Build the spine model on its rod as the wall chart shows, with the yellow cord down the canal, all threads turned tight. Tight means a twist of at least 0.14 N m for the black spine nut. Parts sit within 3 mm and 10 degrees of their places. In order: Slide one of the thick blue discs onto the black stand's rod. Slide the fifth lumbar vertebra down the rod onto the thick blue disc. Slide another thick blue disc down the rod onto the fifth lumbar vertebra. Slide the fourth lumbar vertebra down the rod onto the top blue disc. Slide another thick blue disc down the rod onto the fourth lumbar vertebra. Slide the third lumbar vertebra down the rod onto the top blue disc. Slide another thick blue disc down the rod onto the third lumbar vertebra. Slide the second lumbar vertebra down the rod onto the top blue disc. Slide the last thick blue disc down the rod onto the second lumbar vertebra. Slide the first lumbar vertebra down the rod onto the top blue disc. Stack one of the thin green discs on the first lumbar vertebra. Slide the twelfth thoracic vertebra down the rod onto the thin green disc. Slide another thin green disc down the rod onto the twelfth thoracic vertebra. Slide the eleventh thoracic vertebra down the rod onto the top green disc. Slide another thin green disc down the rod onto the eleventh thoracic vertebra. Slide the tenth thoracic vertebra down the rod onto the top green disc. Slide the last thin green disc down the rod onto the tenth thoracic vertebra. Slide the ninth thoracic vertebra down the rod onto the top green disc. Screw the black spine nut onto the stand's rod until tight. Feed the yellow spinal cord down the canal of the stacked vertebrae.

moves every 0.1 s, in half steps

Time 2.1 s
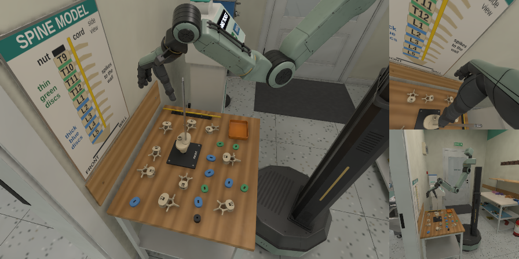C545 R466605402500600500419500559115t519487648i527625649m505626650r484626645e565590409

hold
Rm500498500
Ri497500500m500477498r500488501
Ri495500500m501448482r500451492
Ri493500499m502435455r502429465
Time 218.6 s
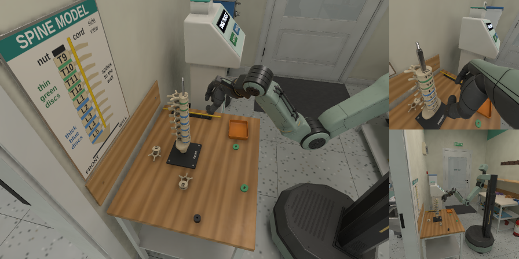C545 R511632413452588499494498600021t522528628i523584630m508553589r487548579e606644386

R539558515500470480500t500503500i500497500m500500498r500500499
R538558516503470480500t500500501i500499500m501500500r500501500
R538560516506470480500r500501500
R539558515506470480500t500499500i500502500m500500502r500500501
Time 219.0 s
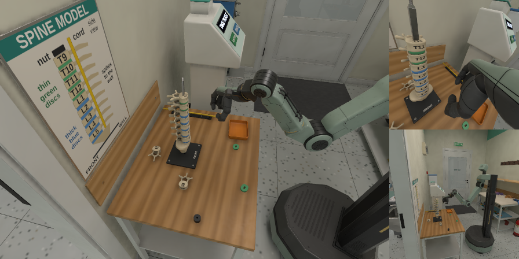C545 R520646416467594492471497596020t522529629i523583630m508552589r487549579e615653392

R541558514506470480500
R538558514507470482500
R538558514507472482500
R539558512509472483500
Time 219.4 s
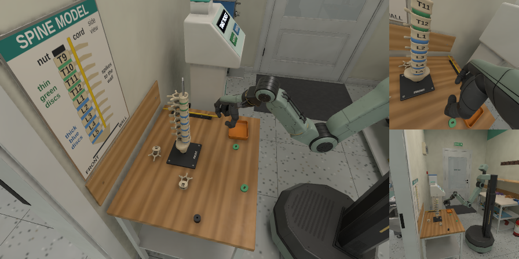C545 R530659419483598492449498586021t522528628i523585630m508553590r487549580e625659395

R539558512510470485500
R541558514510470485500
R542558512510470485500
R541558511513470485500
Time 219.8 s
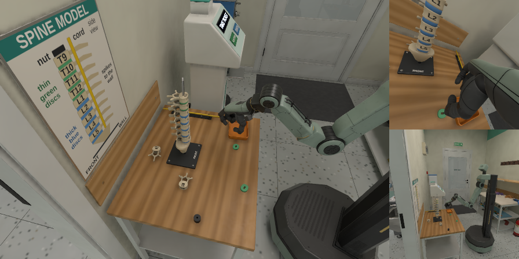C545 R540672422496600498430499571021t522528628i523585630m508553590r487549580e636665396

R541558511514470486500
R541558511514470489500
R541556511514472489500
R541554511514474489500
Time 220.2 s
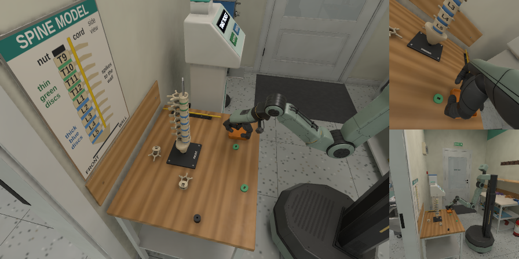C545 R549685425505599509415500553021t522528628i523585630m508553590r487549580e648670396

R538550511514474492500
R530538508511480495500
R520526503507486496500
R510514502
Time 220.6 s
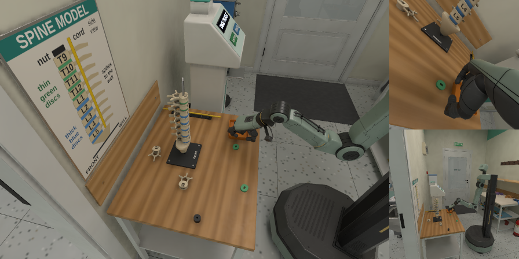C545 R556694427508598519408500539021t522528628i523585630m508553590r487549580e658673395

hold
R500500500500500500500
hold
R497500500
R485510493500498500500
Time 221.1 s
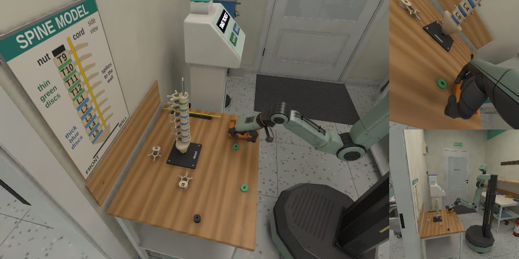C545 R556695427508598519408500538021t522528628i523585630m508553590r487549580e658673395

R471522487
R469534485500498500500
R475542488500498500500
R486540494
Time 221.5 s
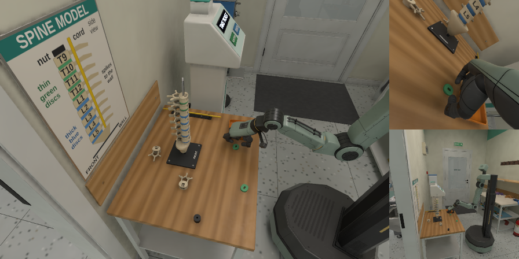C545 R550702424509598520407501537021t522528628i523585630m508553590r487549580e655672394

R496530498t500501500i500499500
R500518500t500505500i500495500
R500508500t500508500i501492500
Rt500510500i501490500
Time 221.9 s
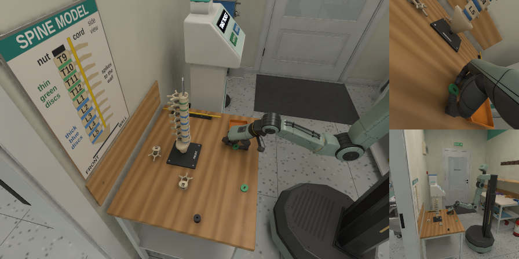C545 R549706424508598520407500537015t522532629i523581630m508553590r487549580e656672394

R501502499t500499500i500499500m500500499r500500499
Rt500499499i500500499m500500496r500500497
Rr500500496
Rt500502499i500498499m500500496
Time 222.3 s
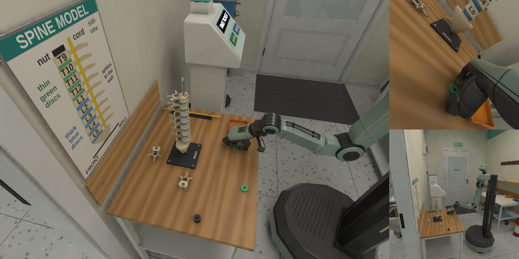C545 R549706424508598520407500537014t522533628i523580629m508553587r487549577e656672394

Ri500498500m500500496r500500497
Rm500500496r500500497
Ri500498500m500500496r500500497
R500500500r500501497
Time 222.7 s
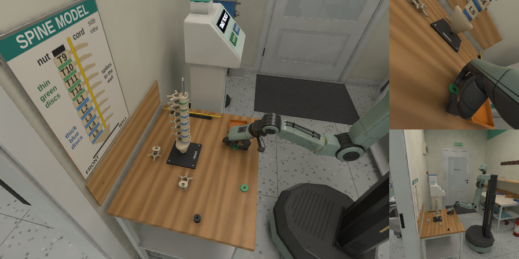C545 R549706424508598520407500537013t522533628i523579630m508553582r487549573e656672394

R500490500t500502500
R500478500t501502500m500500499
R500460500
R496448498m500500501r500500501
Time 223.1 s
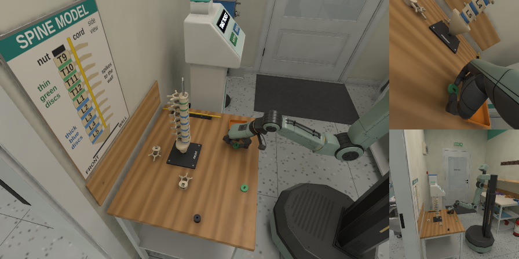C545 R549701424508598520407500537013t522534629i523579630m508553580r487550572e655672394

R475446483500504500500i500498500
R453454462500506500500
R436484448500508500500m500500501
R432518443500510500500
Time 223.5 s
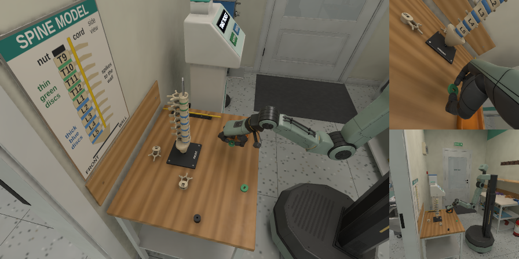C545 R540693417508598519409500541013t523534629i523578630m508553582r487550573e644669393

R453546462500508500500
R479560484t500503499i500498499
R494552497m500500499
R500536500
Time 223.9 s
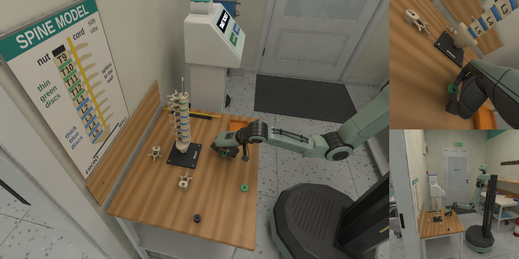C545 R533704411510598519410501544012t523534629i523578630m508553582r487550573e640667391

R501522501t500501500i500499500m500500499
R501510501t500499500i500501500m500500501
R501510501m500500501
Rt501498501i500501500
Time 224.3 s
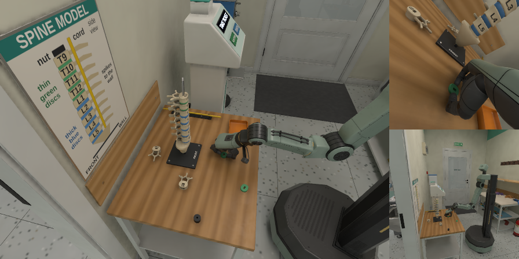C545 R533706411509598519410500544014t522533628i523579630m508553582r487550573e641668391

Rt501498500i500501500
Rt500496501i499503501
Rt500496500i499504500
Ri499504501
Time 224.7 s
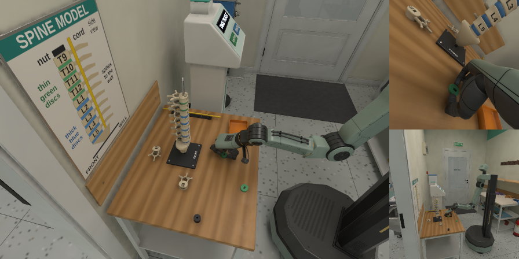C545 R533706411509598519410500544018t523530629i523580630m508553582r487550573e641668391

R501500501i499504501
R501482501
R503462500t500499500i499504501
R507446490496502501500i500501500m500500503r500499503
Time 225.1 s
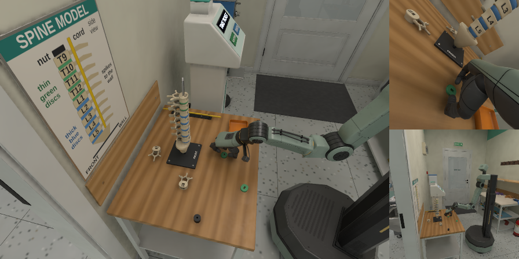C545 R534702411509598519410500544021t523528629i522585631m508553582r487550573e641668391

R515442475489504505500m500500505r500499505
R525458457481504510500m500500506r500499505
R535484441474506511500i500499500r500500504
R540496434471508514500m500500503
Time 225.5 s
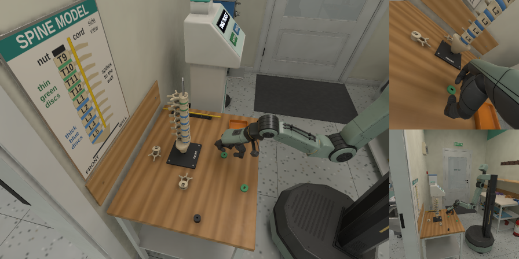C545 R539693402502600505412500547022t523528629i522585631m508552588r487548578e645669390

R540500432470506515500t500501500
R541502433470506515500r500500501
R541504433471506516500
R541504433471506516500
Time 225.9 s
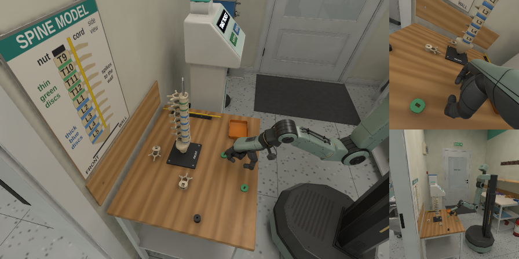C545 R547693386490598484414499551021t523528629i522584631m508552589r487549579e660673389

R540502434471506516500
R537504440471506516500
R534508446474506514500
R525506457480504511500
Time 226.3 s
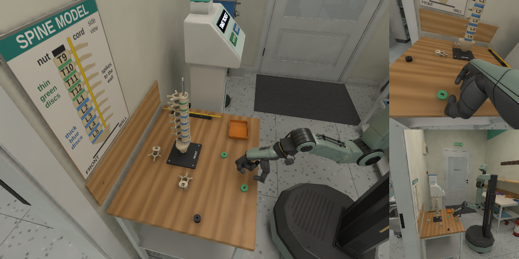C545 R555694371477591465417500556021t523528629i522584631m508552590r487549580e675675390

R516504471489502508500
R509504486493500504500
hold
hold
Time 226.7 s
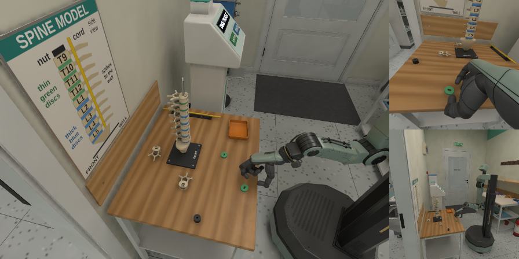C545 R557695367473588460418500557021t523528629i522584631m508552590r487549580e680675391

hold
R485512495
R468524492
R465534492
